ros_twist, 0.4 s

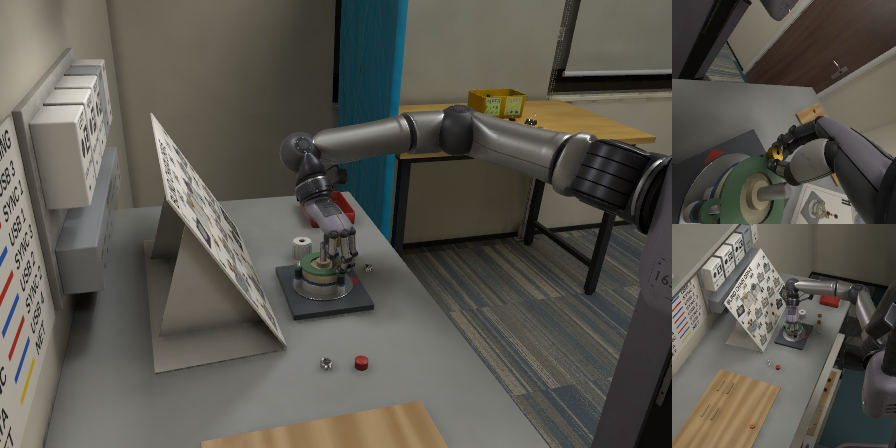R 396 -409 73, 2 12 -99, 0 99 12, 8, tips 13 29 104, 20 53 106, 5 46 104, -9 36 47. Base. Camera 872 262 546, -51 -74 -43, -83 56 4

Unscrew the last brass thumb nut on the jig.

twist: {linear: {x: -0.001, y: 0.000, z: 0.001}, angular: {x: 0.01, y: 0.00, z: 0.57}}
gripper: {position: 0.000}
thumb: {thumb_x: 0.000, thumb_y: 0.000, thumb_z: 0.000}
index: {index_x: 0.000, index_y: 0.000, index_z: 0.000}
middle: {middle_x: 0.000, middle_y: 0.000, middle_z: 0.000}
ring: {ring_x: 0.000, ring_y: 0.000, ring_z: 0.000}
cmd_vel: {linear: {x: 0.000, y: 0.000}, angular: {z: 0.000}}
